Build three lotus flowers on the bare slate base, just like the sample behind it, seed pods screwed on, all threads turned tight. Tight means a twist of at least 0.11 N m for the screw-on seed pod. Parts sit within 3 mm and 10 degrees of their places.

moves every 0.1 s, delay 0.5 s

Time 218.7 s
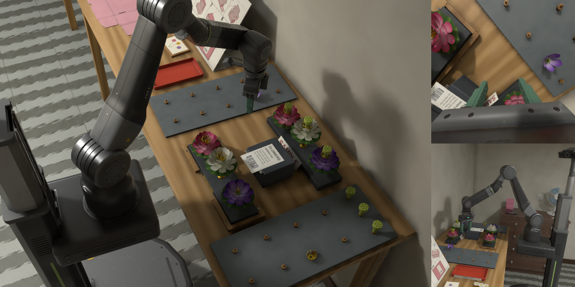C549 R534782538500600499524501597062e474664499

R504513522
R502510512
R500505505
R500501501
hold
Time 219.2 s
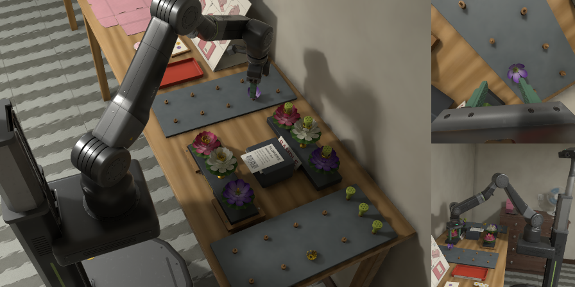C549 R538790563500600499521501598062e479679516

hold
hold
hold
R499498497
hold
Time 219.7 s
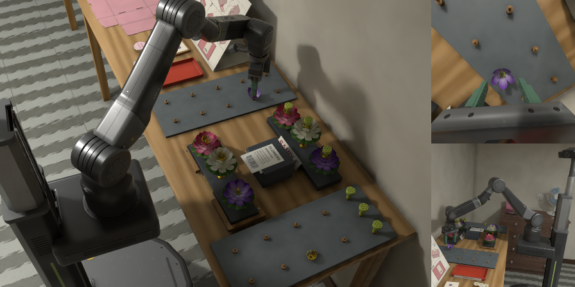C549 R540795571500600499520501598062e480685521

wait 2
R500506499
R500512499
R500512499
R500509499
hold
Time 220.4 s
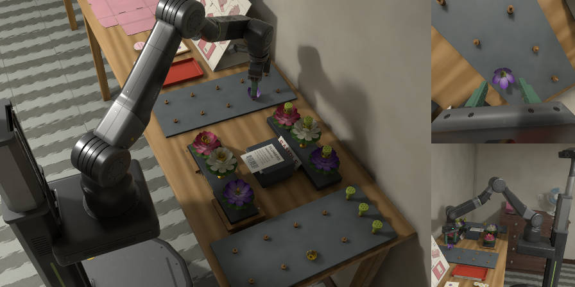C549 R540795570500600500520500598062e480684520

R499500499
R499499499
hold
R500499499500500500483
hold
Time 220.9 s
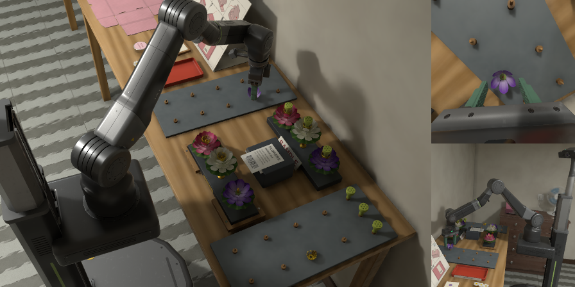C549 R540800570500600499520501598062e482687522

hold
R499499499
hold
hold
hold
hold
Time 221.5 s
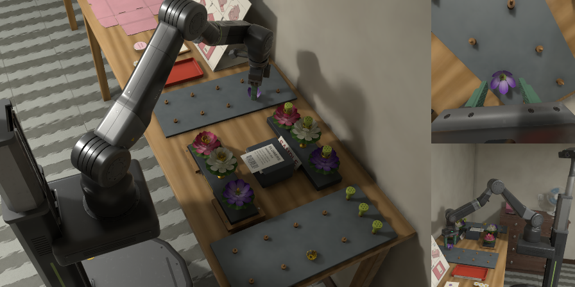C549 R540800570500600499520501598060e482687522

hold
hold
hold
hold
hold
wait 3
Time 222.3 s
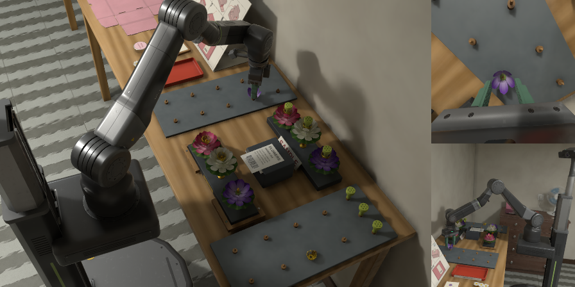C549 R540801570500600499520501598046e482687522

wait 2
R499492499
R499484496
R497480486500497500500
R495481473500494500500
R494481462500492500500
R493482454500491500500
R492483451500490500500
R491485450500490500500
R491486450500490500500
R491487450500490500500
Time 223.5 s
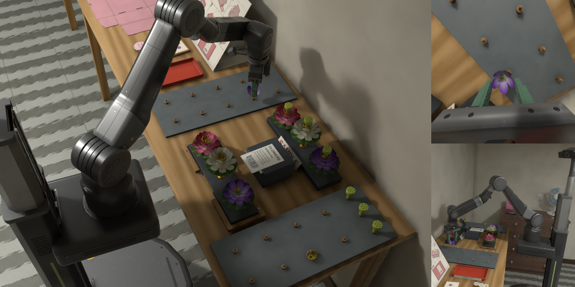C549 R539793564500600499516500599046e480681517

R491487450499490501500
R492488450499490501500
R492489450500490500500
R491490450500490500500
R491490450499490500500
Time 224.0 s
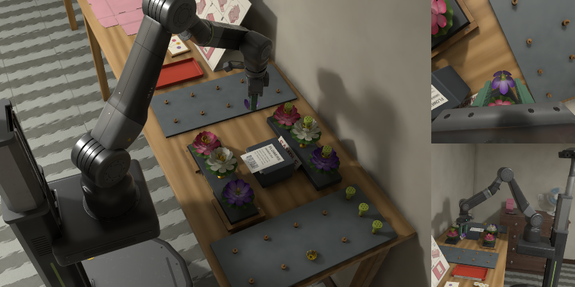C549 R535785538501600500497500600046e475665501

R491491450499490500500
R491492449500490500500
R491492449500490500500
R491493450499490500500
R491494450499490500500
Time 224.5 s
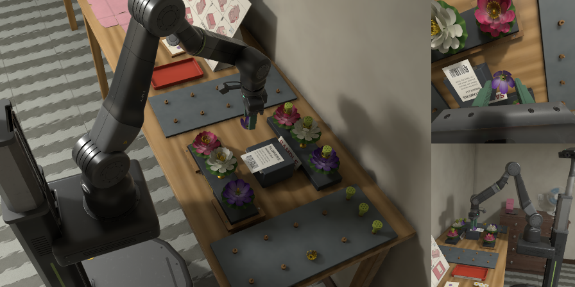C549 R531779514500600501480499598046e469655484

R492496449499490500500
R492499450499491500500
R492502455499491500500
R493505462499492500500
R496508475
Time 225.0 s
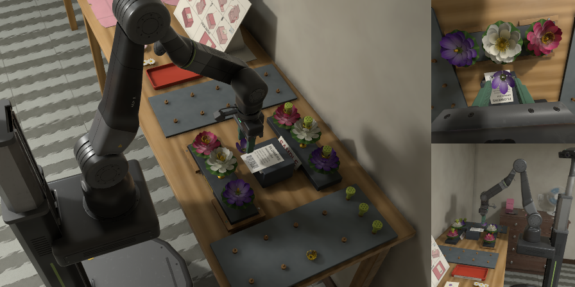C549 R526775483500600501459499591046e463649470

R498510487500498500500
R499506495
hold
hold
hold
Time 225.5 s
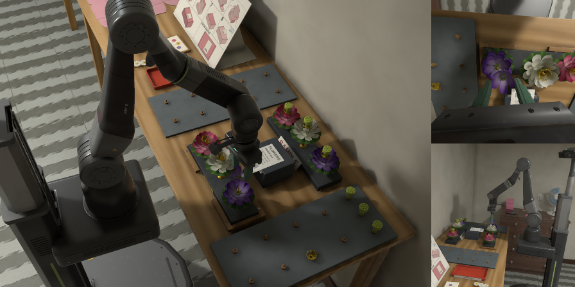C549 R522775458500600500444500583046e460647460

hold
R500500501
R500501502
hold
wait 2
R499502500
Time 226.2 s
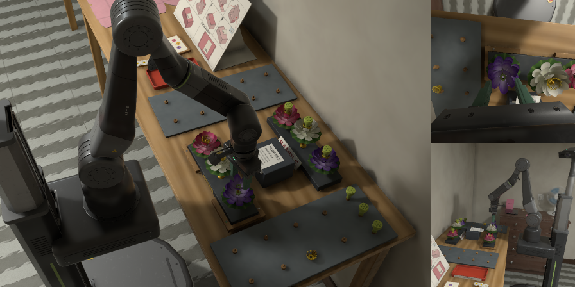C549 R522778455500600500442500582046e462648459

R499505499
R499507499
R499506500
hold
hold
hold
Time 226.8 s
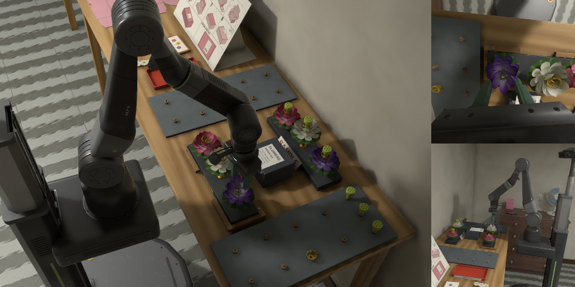C549 R522778455500600500442500582046e463648460

R499504500
R499509500
R500509500
R500506500500500500514
R499503500
hold
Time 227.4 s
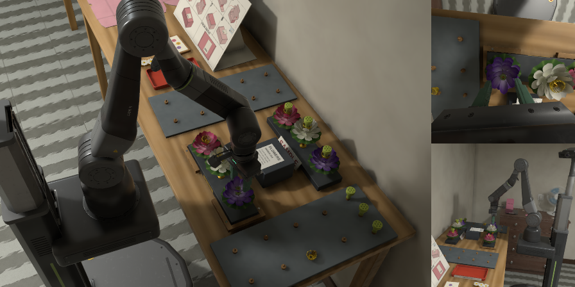C549 R521781455500600500442500582046e465649460

hold
hold
hold
R501492499
R504486496500500500481
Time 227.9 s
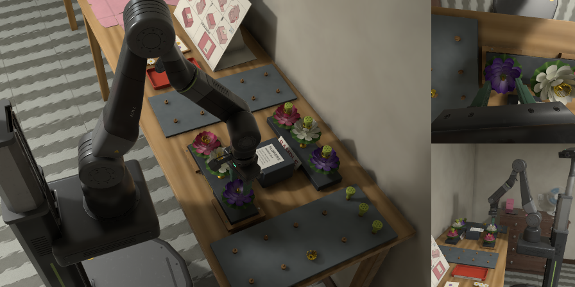C549 R521785455500600500442500582059e469650461

R514487486
R525492476500499500500
R534498469
R538503466499499500500
R539507465
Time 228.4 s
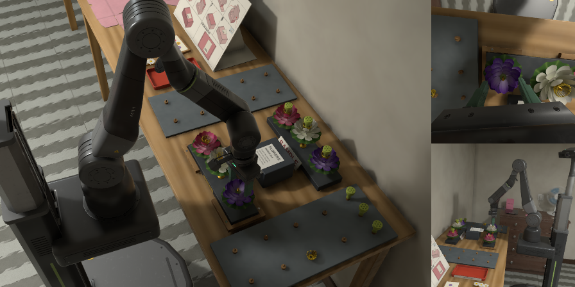C549 R522783455500600500442500582060e468650460

R538509466499498499500
R537510466
R538511466500499500500
R537514466500499500500
R536516467
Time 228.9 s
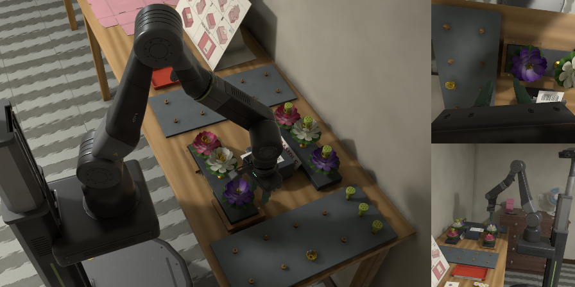C549 R536780442499600501441499581041e476653455

R532516471499499499500
R526517476
R517515484500499499500
R509512492
R503506498
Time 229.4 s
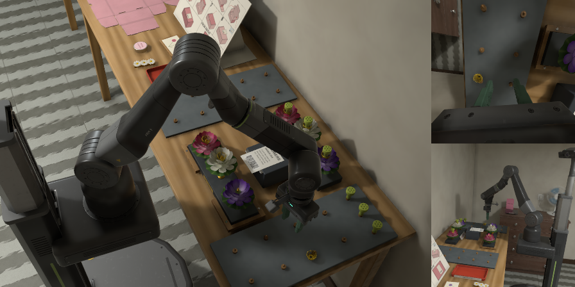C549 R558787423499600501439499579041e494665446

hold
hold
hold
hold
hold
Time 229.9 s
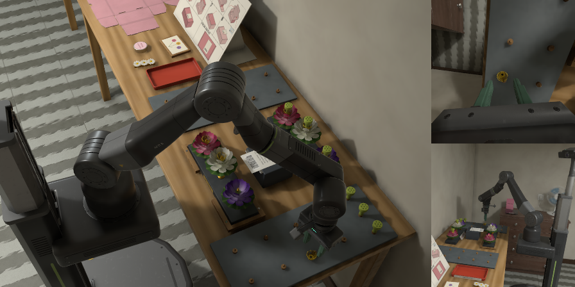C549 R571796412499600501438499578041e506676439

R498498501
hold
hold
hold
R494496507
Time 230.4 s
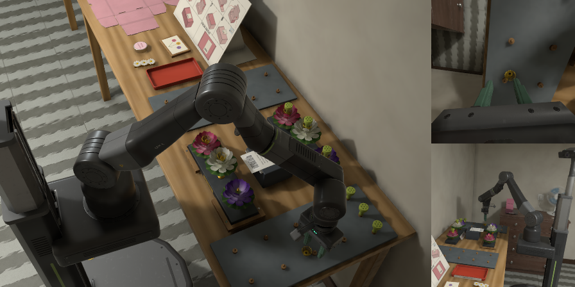C549 R571796411500600500438500578041e506677439

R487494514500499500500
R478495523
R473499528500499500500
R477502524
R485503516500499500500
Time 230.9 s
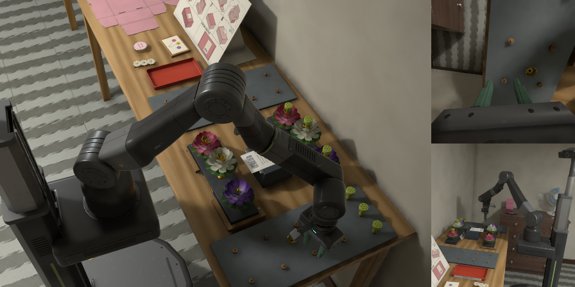C549 R571796412500600500438500578041e506677439

R492502507
R497500503
hold
hold
R499506500
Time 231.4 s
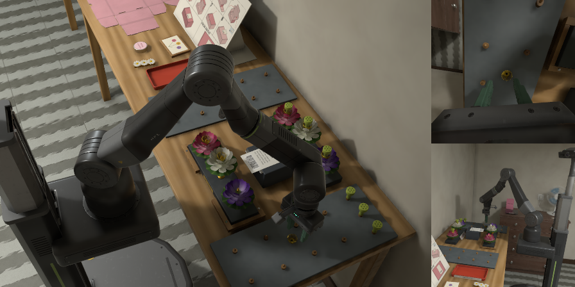C549 R560795423500600500437500577041e500670445

R499512500
R499516500
R498516500
R498513500
R499509500
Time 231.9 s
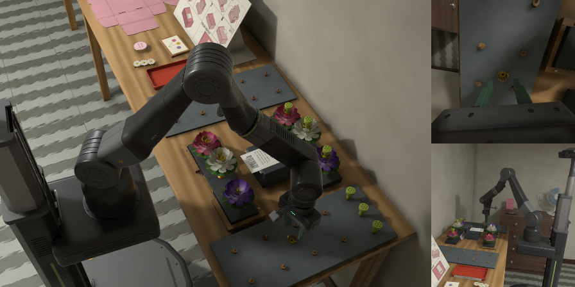C549 R559796425500600500436500577041e499669446

hold
hold
R499499501500500500482
hold
hold
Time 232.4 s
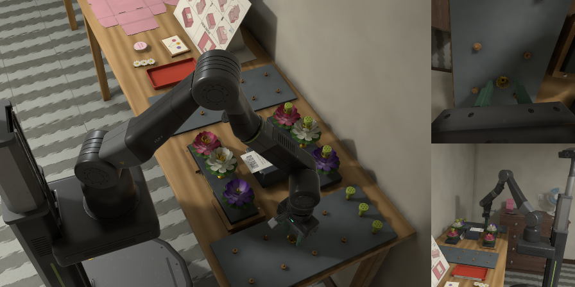C549 R559804424500600500436500577041e504673446

hold
hold
hold
hold
hold
R499491500
